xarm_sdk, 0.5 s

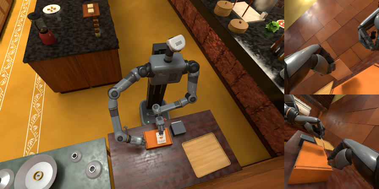R 567 -263 144, 1 53 -85, 37 79 50, 0, tips 16 39 124, 24 49 124, 6 50 124, -13 40 64. L 528 -113 176, 82 6 -57, -57 -3 -82, 0, tips 17 -40 123, 24 -51 124, 6 -53 123, -14 -43 57. Base. Camera 882 -341 1419, -52 9 -85, 13 99 2
right.set_servo_cartesian([566.7, -263.1, 144.3, 149.6, -10.6, 161.1])
right.set_gripper_position(0)
right.move_thumb(15.8, 38.6, 123.7)
right.move_index(23.7, 49.3, 124.5)
right.move_middle(5.6, 49.7, 124.3)
right.move_ring(-13.2, 40.3, 64.1)
left.set_servo_cartesian([527.7, -113.3, 176.1, -125.1, 0.5, -86.4])
left.set_gripper_position(0)
left.move_thumb(16.6, -39.9, 122.6)
left.move_index(23.9, -51.3, 124.4)
left.move_middle(5.6, -52.8, 123.0)
left.move_ring(-13.6, -43.0, 57.0)
base.move(0.0, 0.0, 0.0)

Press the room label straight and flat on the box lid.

right.set_servo_cartesian([566.4, -262.6, 144.9, 149.6, -10.5, 161.1])
right.move_thumb(16.7, 42.4, 122.8)
right.move_index(23.7, 51.3, 124.5)
right.move_middle(5.6, 48.9, 123.9)
right.move_ring(-13.3, 40.2, 64.4)
left.set_servo_cartesian([536.9, -128.3, 175.8, -125.1, 0.1, -87.0])
left.move_thumb(18.6, -52.5, 117.8)
left.move_index(22.9, -42.6, 120.7)
left.move_middle(5.6, -48.1, 120.4)
left.move_ring(-13.4, -43.0, 56.9)
